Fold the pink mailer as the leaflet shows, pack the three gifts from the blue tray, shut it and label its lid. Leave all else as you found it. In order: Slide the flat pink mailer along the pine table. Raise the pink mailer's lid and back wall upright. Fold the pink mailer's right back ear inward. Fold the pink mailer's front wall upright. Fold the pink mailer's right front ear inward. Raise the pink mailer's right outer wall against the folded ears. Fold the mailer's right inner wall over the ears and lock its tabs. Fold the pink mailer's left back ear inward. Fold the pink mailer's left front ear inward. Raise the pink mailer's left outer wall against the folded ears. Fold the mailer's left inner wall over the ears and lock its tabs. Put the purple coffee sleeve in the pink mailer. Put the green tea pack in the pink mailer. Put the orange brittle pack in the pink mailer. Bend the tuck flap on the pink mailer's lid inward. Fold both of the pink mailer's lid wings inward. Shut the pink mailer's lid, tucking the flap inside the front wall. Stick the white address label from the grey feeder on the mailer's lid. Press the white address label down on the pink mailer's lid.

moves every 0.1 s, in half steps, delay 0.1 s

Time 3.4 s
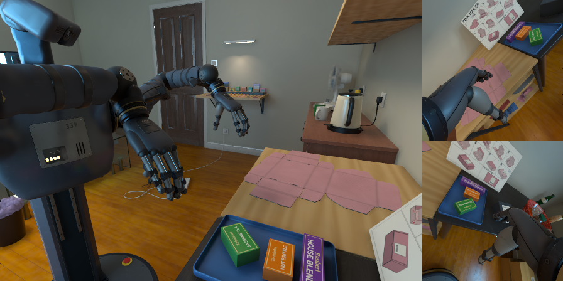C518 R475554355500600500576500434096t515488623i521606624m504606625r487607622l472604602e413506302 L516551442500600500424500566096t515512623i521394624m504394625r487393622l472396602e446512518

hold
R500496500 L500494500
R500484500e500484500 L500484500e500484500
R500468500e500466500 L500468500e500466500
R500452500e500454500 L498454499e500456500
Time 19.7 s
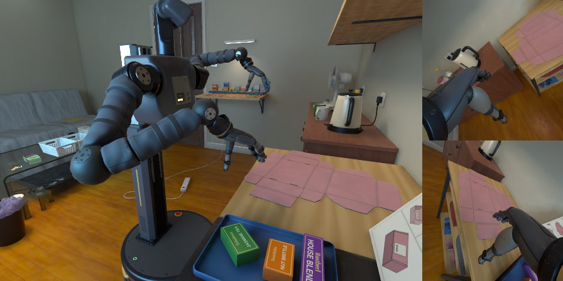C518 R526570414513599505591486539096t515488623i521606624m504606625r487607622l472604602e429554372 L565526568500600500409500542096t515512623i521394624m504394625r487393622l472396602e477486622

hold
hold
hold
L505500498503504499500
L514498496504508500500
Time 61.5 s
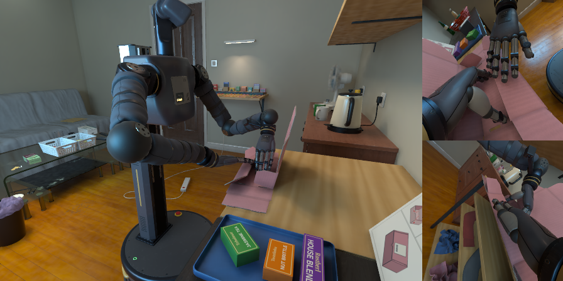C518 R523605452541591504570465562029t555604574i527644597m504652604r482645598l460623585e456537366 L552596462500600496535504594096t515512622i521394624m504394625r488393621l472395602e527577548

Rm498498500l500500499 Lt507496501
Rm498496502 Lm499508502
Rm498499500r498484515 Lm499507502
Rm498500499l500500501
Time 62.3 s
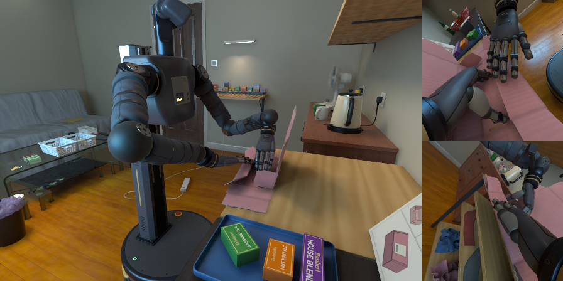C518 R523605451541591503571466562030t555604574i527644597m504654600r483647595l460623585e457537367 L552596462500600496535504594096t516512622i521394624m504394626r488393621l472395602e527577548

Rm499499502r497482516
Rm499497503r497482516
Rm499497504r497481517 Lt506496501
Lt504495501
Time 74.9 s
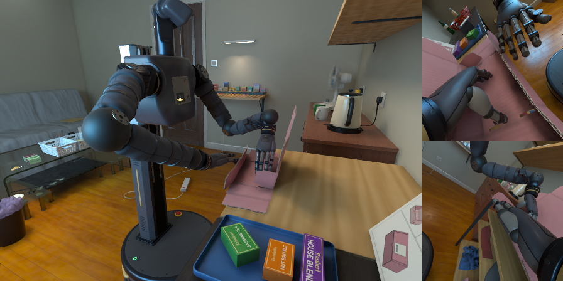C518 R507602453523591534558459570030t555604574i527644597m504654602r479624615l460623585e446528361 L552596462500600497535503594096t516512622i521394624m505394625r488393621l472395602e527577548

R450504413494498499500r503512490 Lm499507501
R449504394495502497500r501510491
R451506388497502496500r500507493 Lm498507502
R451508383500504496500
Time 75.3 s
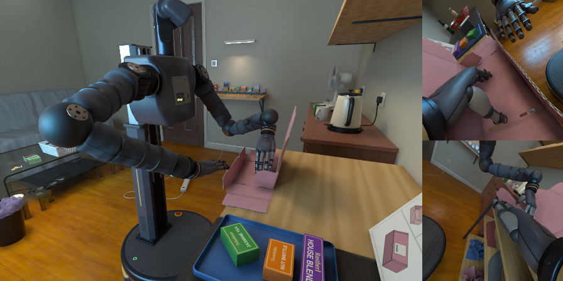C518 R496603437521592532556462573030t555604574i527644597m504654602r483641602l460623585e423525361 L552596462500600497535503594096t516512622i521394624m505394625r488393621l472395602e527577548

R454510382504506493500
R471510417504506493500
R491510463501506494500
R501510489500504496500
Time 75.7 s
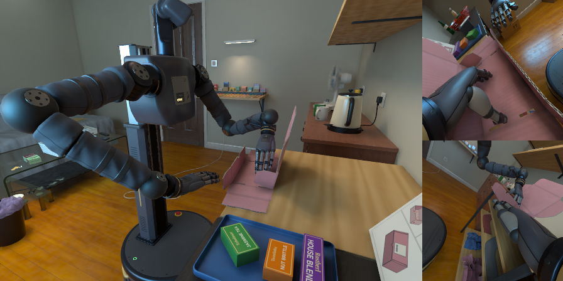C518 R486605415526591533557458571030t555604574i527644597m504654602r482645598l460623585e408518363 L552596462500600497535503594096t516512622i521394624m504394625r488393621l472395602e527577548

R502512492500504496500e482522511
R504510493500504496500e480522512
R502512492500504496500e482524513
R503510490500504496500e482518511
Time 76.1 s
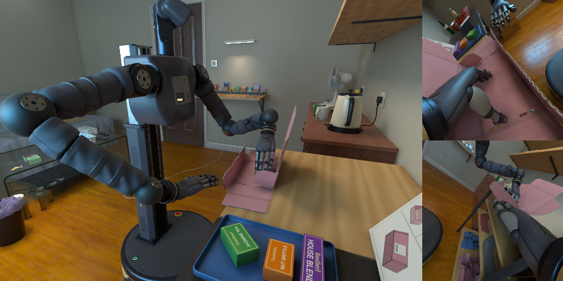C518 R487606413531590532557456569030t555604574i527644597m504654602r482645597l460623586e404521365 L552596462500600497535503594096t516512622i521394624m504394625r488393621l472395602e527577548

R527508476497502496500e490536513
R560506458494498494500e505556512
R583500455494492499500e531564506 Lm498506501
R593490465493486505500
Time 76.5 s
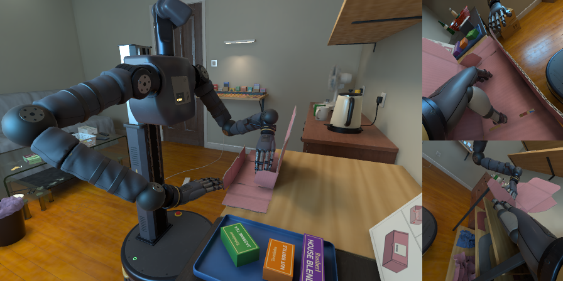C518 R492608407534589530556455569030t555604574i527644597m504654602r483645597l460623586e403529368 L552596462500600497535503594096t516512622i521394624m504394625r488393621l472395602e527577548

R597486486495486509500
R595490507499488511500
R579492535502490513500r499500500
R557492557503494515500 Lt502495501
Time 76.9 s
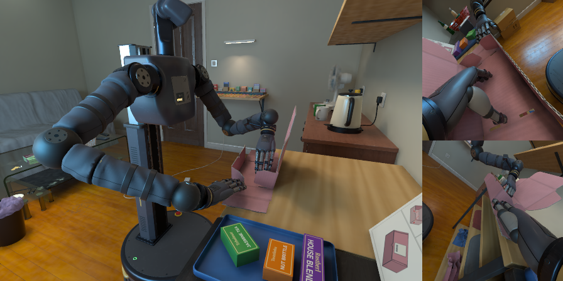C518 R511606404527591531551459576030t555604574i527644597m505653602r483645598l460623586e417542368 L552596462500600497535503594096t516512622i521394624m504394625r488393621l472395602e527577548

R523494573505496516500
R493496578506496515500m500500499 Lm498506502
R485498560506498510500i500501499
R492500527
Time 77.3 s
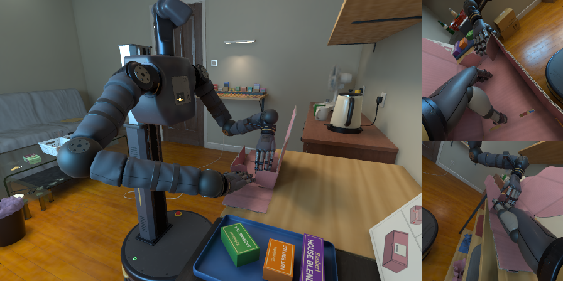C518 R517604419515593534552463577030t555604574i526644597m504653602r482645598l460623586e426547369 L552596462500600497535503594096t516512622i521394624m504394625r488393621l472395602e527577548

Ri501500500
Ri501499501
Lm499506502
Ri502499500
hold
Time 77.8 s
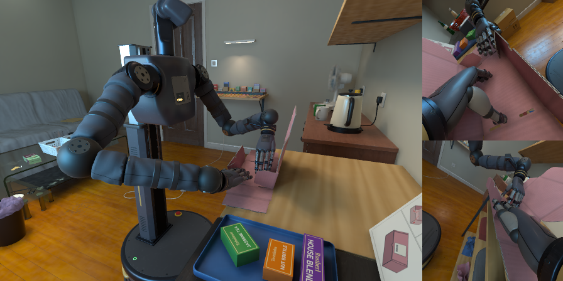C518 R515604422514592536552463576030t555604574i526644597m504653601r482645598l460623586e426547369 L552596462500600497535503594096t516512622i521394624m504394625r488393621l472395602e527577548

hold
hold
Ri501499501
Lm498506501
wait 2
Ri501499501
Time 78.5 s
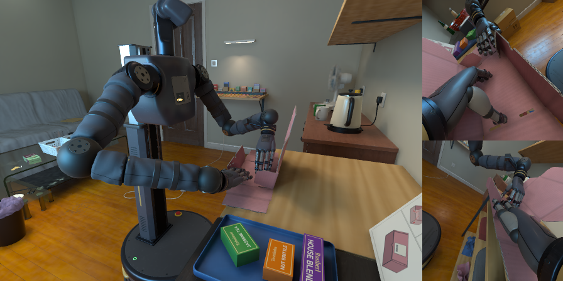C518 R515604422514592536552463576029t555604574i527643597m504653601r482645598l460623586e425547369 L552596462500600497535503594096t516512622i521394624m504394625r488393621l472395602e527577548

hold
Ri501499502
hold
hold
Ri501500500 Lt501495501
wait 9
R502502476501504494500
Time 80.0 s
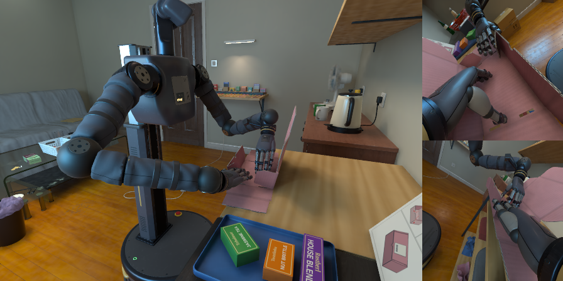C518 R515604422514592536552462576030t555604574i527643597m504653601r482645598l460623586e425547369 L552596462500600497535503594096t516512622i521394624m504394625r488393621l472395602e527577548

R499502444504512489500e470486497
R478510433505516487500i500501500
R454516442507518488500
R430518477509518489500i499500500
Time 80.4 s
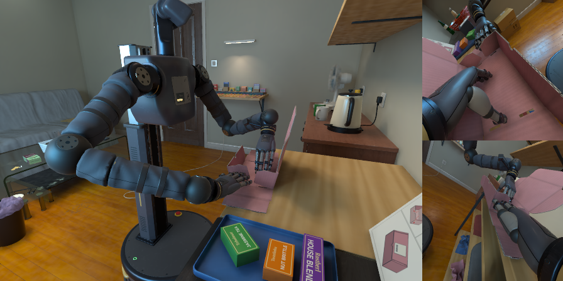C518 R513605412524590537556456571030t555604574i528644597m504653601r482645598l460623586e420545368 L552596462500600497535503594096t516512622i521394624m504394625r488393621l472395602e527577548

R413514516509518491500
R408512545507516495500 Lm499505502
R414508564506514497500e439456511
R436506577505512498500e453476515
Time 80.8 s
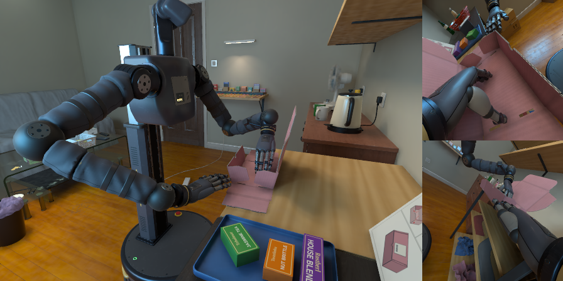C518 R495607416534586538561448560030t555604574i527644597m504653601r482645598l460623586e403537371 L552596462500600497535503594096t516512622i521394624m504394625r488393621l472395602e527577548

R480506585505510503500e473522524
R522502576e496550523
R548492545e521548512
R556486518502500501500
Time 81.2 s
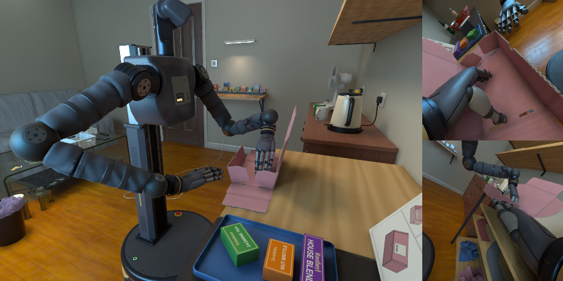C518 R492607432536585539565447555030t555604574i527644597m504653601r482645598l460623586e397539375 L552596462500600496535503594096t516512622i521394624m504394626r488393621l472395602e527577548

R552486502
R534494496
R497510496
R473520499 Lm498505501
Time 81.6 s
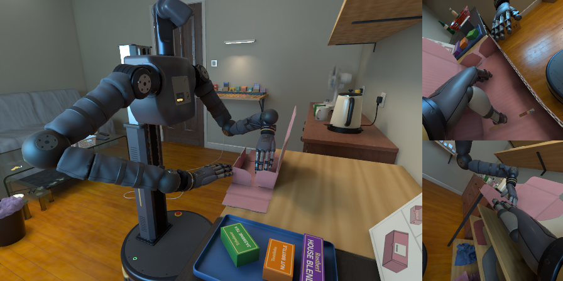C518 R500605433536585539565447555030t555604574i527644597m504653601r483645598l460623586e403544373 L552596462500600496535503594096t516512622i521394624m504394626r488393621l472395602e527577548

R478514499
hold
hold
R503502499
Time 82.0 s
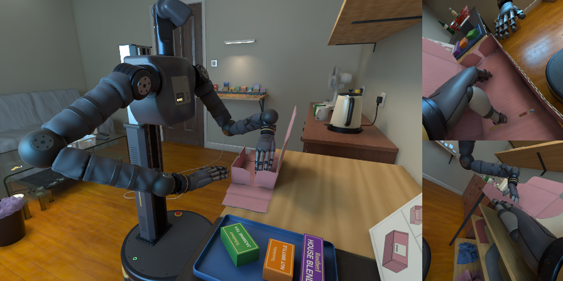C518 R496607433536585539565447554030t555604574i527644597m504653601r482645598l460623586e399544375 L552596462500600497535503594096t516512622i521394624m504394625r488393621l472395602e527577548

hold
R503502499
R505504498
hold
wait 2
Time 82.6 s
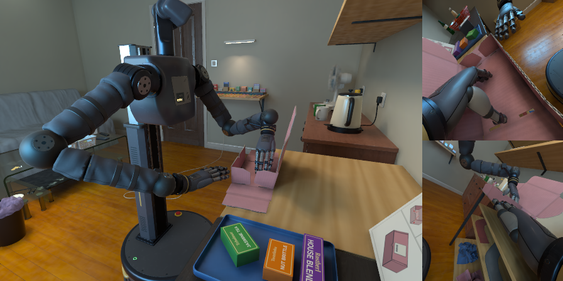C518 R497608433536585539565447554030t555604574i527644597m504653601r482645598l460623586e400544375 L552596462500600497535503594096t516512622i521394624m504394625r488393621l472395602e527577548

Lm499506501
hold
hold
hold
hold
hold
hold
Lm499506502
hold
hold
hold
hold
hold
hold
hold
hold
hold
hold
hold
hold
hold
hold
hold
hold
hold
hold
Lt501495501
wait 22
R475490454492498502500
R448478409485496506500
R446474396482492508500e470408481
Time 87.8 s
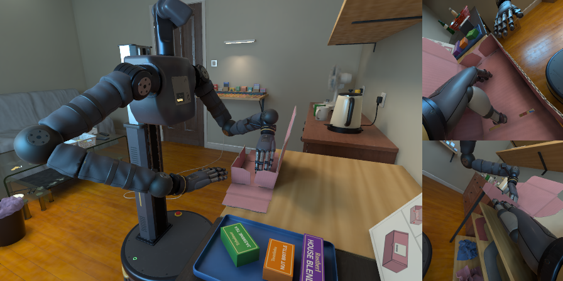C518 R493606426535587536565450557030t555604574i527644597m504653601r482645598l460623586e398541374 L552596462500600497535503594096t516512622i521394624m504393625r488393621l472395602e527577548

R467476404483488509500e483430486 Lt500495501m498506502
R504480415485486510500e511470485
R542484425487484511500e528522491
R566490439490486510500e538568501
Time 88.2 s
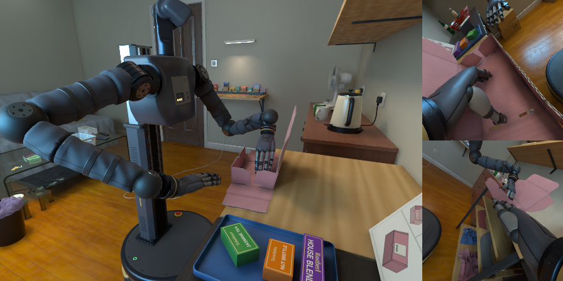C518 R489602407527592528562461568030t555604574i527644597m504653601r482645598l460623586e395526371 L552596462500600496535503594096t515512622i521394624m504394626r488393621l472395602e527577548

R576494451493490508500e549592511
R579496457495490504500e562600516 Lm499506502
R597498458493488501500e590598516
R616504457491484495500
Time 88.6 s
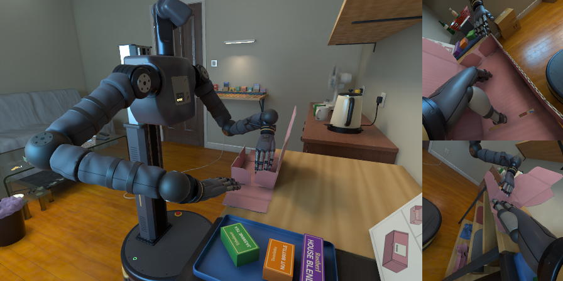C518 R504600396520594526557467575030t555604574i527644597m504653601r482645598l460623586e405544373 L552596462500600496535503594096t515512622i521394624m504394626r488393621l472395602e527577548

R625506465492480493500
R623510473494480494500 Lm499506501
R620516487494478494500
R616522501497478496500
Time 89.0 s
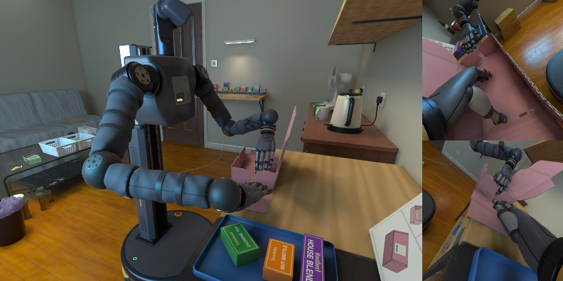C518 R530602390520595524544469584030t555604574i527644597m504653601r482645598l460623586e433558375 L552596462500600496535503594096t516512622i521394624m504394626r488393621l472395602e527577548

R611520503503488502500
R601512499506500510500
R577502518505500516500
R552492543502494522500
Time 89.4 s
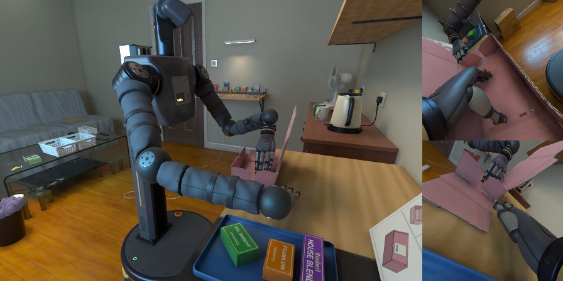C518 R552605391515595529539468586030t555604574i527644597m504653601r482645598l460623586e464558382 L552596462500600497535503594096t516512622i521394624m504394625r488393621l472395602e527577548

R522480547497490521500
R498468536493486517500
R484466525491486511500
R480474516493490508500
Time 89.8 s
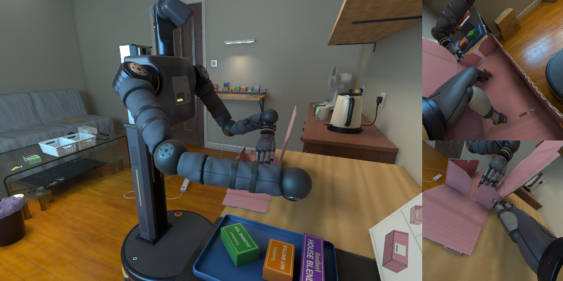C518 R554600400499597526535476591030t555604574i526643597m504653601r482645598l460623586e475554385 L552596462500600497535503594096t516512622i521394624m504394625r488393621l472395602e527577548

R491494491497500498500
R501516462500510488500
R484524438505516482500e454508479
R455520433508516482500
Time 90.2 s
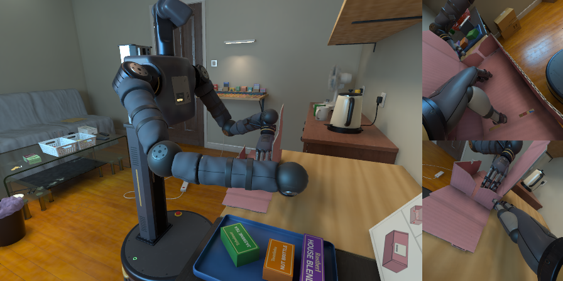C518 R552599396503597524536476590030t555604574i527643597m504653601r482645598l460623586e472554383 L552596462500600497535503594096t516512622i521394624m504394625r488393621l472395602e527577548

R424514451504520489500
R403508480497526496500
R388504511495532502500
R383504533495534504500
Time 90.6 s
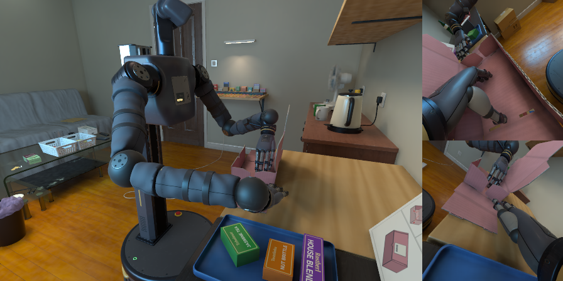C518 R535601388514596523549473583030t555604574i527643597m504653601r482645598l460623586e449558377 L552596462500600497535503594096t516512622i521394624m504394625r488393621l472395602e527577548

R391506547494530506500e345462486
R404512552493526508500e376446488
R443520537493516508500
R481528514493506508500
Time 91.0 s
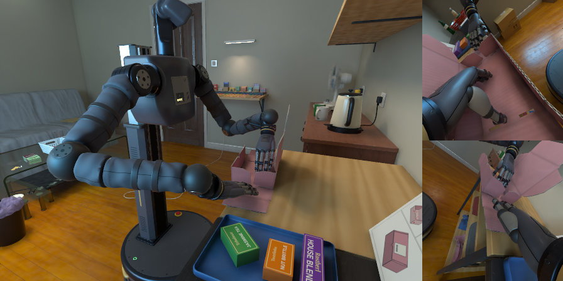C518 R512603397514598515567480571030t555604574i527643597m504653601r482645598l460623586e416551373 L552596462500600497535503594096t515512622i521394624m504394625r488393621l472395602e527577548

R500532500493500508500 L501518503
R503528499494498506500 L501514503
R497518501498502503500m500499502 L502514501502502501500
R490514506498504503500m500497504 L503514499502504501500m499506501
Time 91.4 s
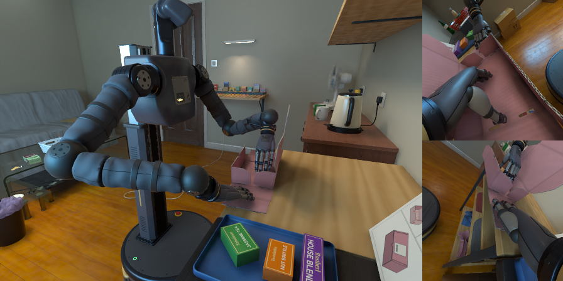C518 R511608397512599511569484571032t555604574i527645595m504656598r482646596l460623586e414550373 L552596462500600497535503594096t515511622i521394624m503394625r488393621l472395602e527577548

R484512507497506505500i500498502m500498503 L504514497502506501500
R482512508497508505500m501496505 L505514496502508501500m500505501
R482510508497506505500i501497503 L505514496502508501500
R482510508497504505500i502497504m502495507r501497503 L503514495502508501500t496495501
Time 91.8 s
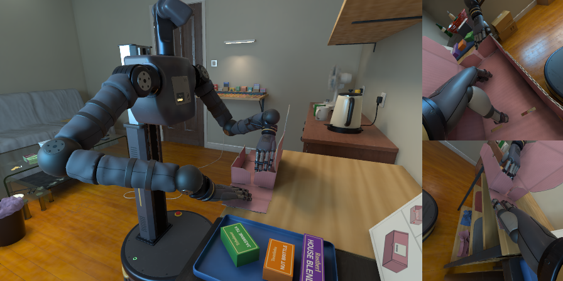C518 R509608399513599510573484566033t555604574i525645594m503657597r481647595l460623586e411549373 L552596462500600497540503592096t519512622i521394624m503395625r488393621l472395602e528576547

R485510506497502505500m503494508 Lm500503501
Ri502496504r502496504 L501514498t495495501m500501501
Ri502496504 L501514498502502501500
Ri503496504m504494508r502497504 Lt494495501m501499501
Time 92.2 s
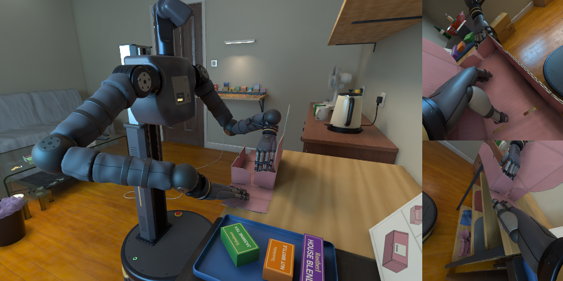C518 R507608400513599510575484564032t555604574i526644595m503657598r482646596l460623586e408546373 L553596461500600497542503591096t519511622i521394624m503397625r488393621l472395602e529576546

Ri502496505m504493508r502497504
Ri502496505 Lt494495501m501498501
Rm504492509 L501514503t494495501m500497500
Rm504492509r501497503 Lm500496500
Rm504493507 Lm501496500
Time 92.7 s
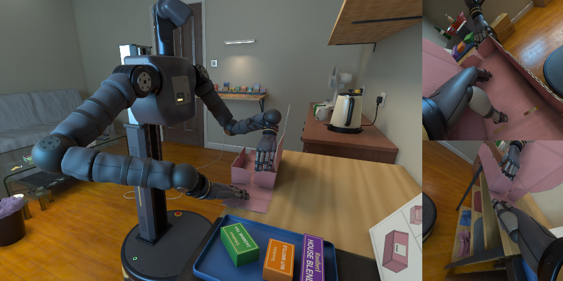C518 R507607400514599510575483564030t555604574i527643597m503655600r483644598l460623586e408546373 L553596461500600496542503591096t517510623i521394624m504397626r488393621l472395602e529576546

Rm504491508 Lm501496500
Rm505493506 Lt496497500m501495500
Ri501498502m505493506
Rm504492506
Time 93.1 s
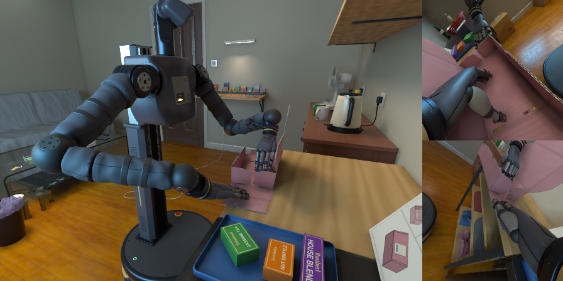C518 R507607400514598510575483564030t555604574i527643597m504655600r483644598l460623586e408546373 L553596461500600497542503591096t514509623i521394624m504395626r488393621l472395602e529576546

hold
Rm503490509r500498503 Lm500497499
Rm502492508 Lt498497501
Rr500498503
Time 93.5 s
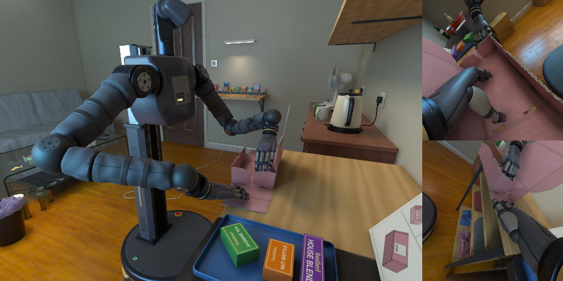C518 R507608400514599510575483564030t555604574i527643597m506654599r483645597l460623586e408546373 L553596461500600497542503591096t514509622i521394624m504393625r488393621l472395602e529576546

Rm501492509r500498502 Lt499497501m500499500
hold
Lm500500501
Ri500497503m501492510 Lt500497501
Rm501491510 Lm500501501
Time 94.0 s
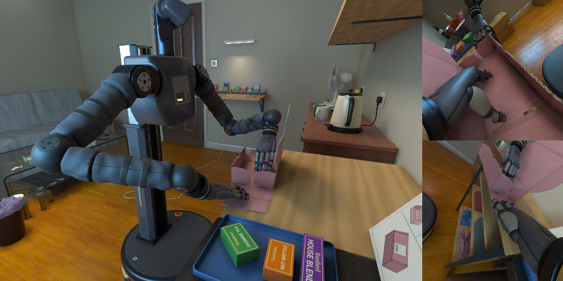C518 R507607400514598510575483564030t555604574i527643597m505654600r482645598l460623586e408546373 L553596461500600498542502591096t514510623i521394624m504392625r488393621l472395602e529576546

hold
Rm501491510
Lt500497500m499501500
Rm501490511 Lt501498500m499502500
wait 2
Rm501489511r501499501 L502514501
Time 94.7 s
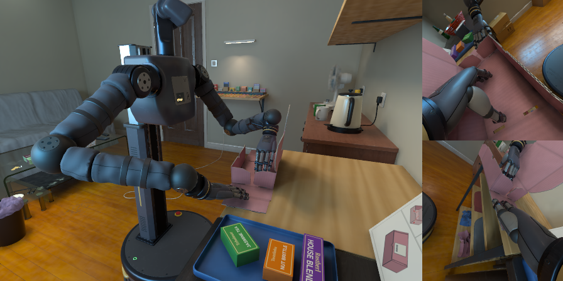C518 R507607400514598511574482564030t555604574i527643597m505654601r482644598l460623586e408546373 L553596461500600497543502590096t514510622i521394624m504392625r488393621l472395602e529576546

Lm500503501
Rm500489512
Lt501498500
Lm499503501
L502512501t502498500m499504501
R497518498m501488512 L502508501
R496520500 L502504501t502498501
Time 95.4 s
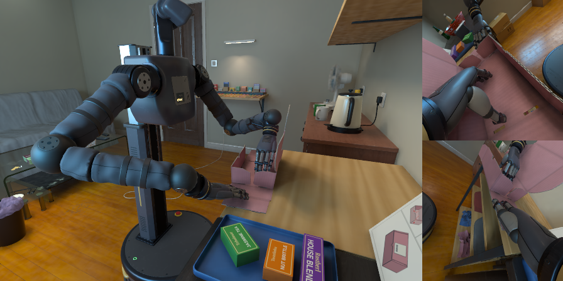C518 R507607400514598511574482565030t555604574i527643597m504654601r483644598l460623586e408546373 L553596461500600497543502590096t515510622i521394624m504392625r488393621l472395602e529576546

hold
R490518501i500498503m500488511r500500501 L499504502
R486518504
R482518504i501498502r500500501 Lm500503501
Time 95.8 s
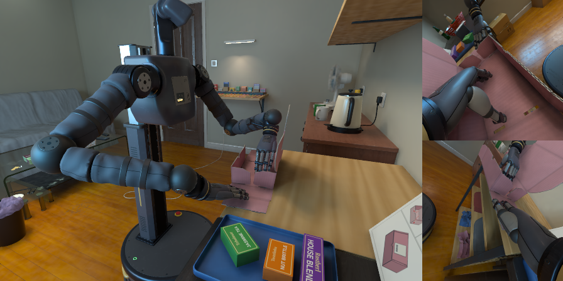C518 R507608400515598511574481564030t555604574i527643597m504655601r483645598l460623586e407546373 L553596461500600497543503590096t515510622i521394624m503394625r488393621l472395602e529576546

R476516505i502498502m502487513r501500500 L499504502
R476516507m503487513r501499501
Ri502498503m504487513r501500500
Rm505486514r501499501 L499506502t502499500
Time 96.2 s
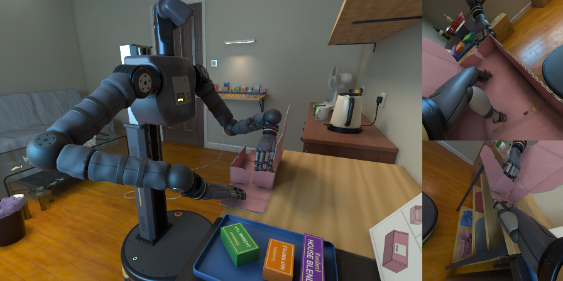C518 R504608401515598511575482564031t555604574i526644596m502655599r482645597l460623586e405544373 L553596461499600497543503590096t515509623i521394624m504395626r488393621l472395602e529576546

Ri502498503r501500500 Lm500502500
Rm506486514r502499501
Rm506485515r502500499 Lm500501500
Rm506485515r502499500 Lt503499500
Rm506485515r501500499
Ri502498502m506484515r501500498
R488518500m507484515r501500497
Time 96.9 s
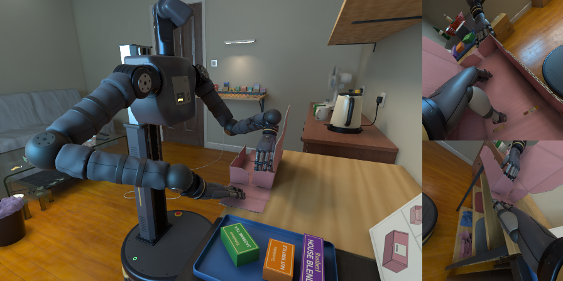C518 R504608401515598511575482564030t555604574i527644597m503655600r482645598l460623586e405544373 L553596461500600497543503590096t515509622i521394624m504394625r488393621l472395602e529576546

Rr501501496 Lm500501500
Rm507484515r501502495
Ri502499500r499500500
Rm507483516r499498503 Lm500500501
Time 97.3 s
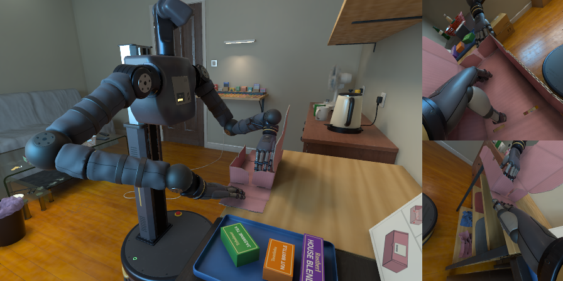C518 R504608401515598511575481563030t555604574i527643598m503654601r483646595l460623586e405544373 L553596461500600497543503590096t515509622i521394624m504394625r488393621l472395602e529576546

hold
Ri501499500r500499503
Ri501499499m507482516
Ri501500498m508482516r500501500
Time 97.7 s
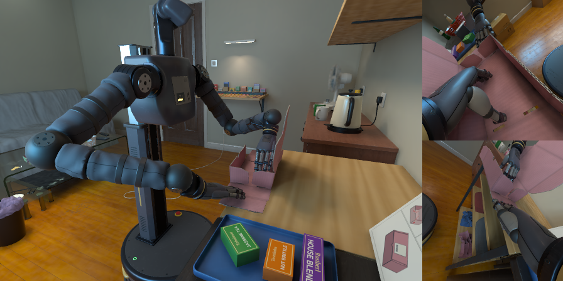C518 R504608401515598511575481563030t555604574i527643598m503654601r482644597l460623586e405544373 L553596461500600497543503590096t516509622i521394624m504394626r488393621l472395602e529576546

Ri501500497 Lm500500499
Ri501501496
Ri501502495
Ri500500499m508481517r500499501 Lm500499500
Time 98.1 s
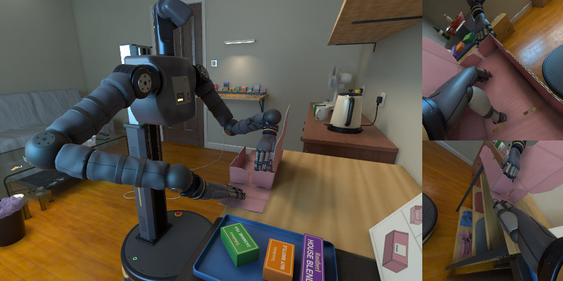C518 R504608401515598511575481563030t555604574i528643596m504655600r482646597l460623586e405544373 L553596461500600497543503590096t516509622i521394624m504394625r488393621l472395602e529576546

Ri499501501
Rm508480518
Ri499499503r500499500
Rr500500499 L497504501
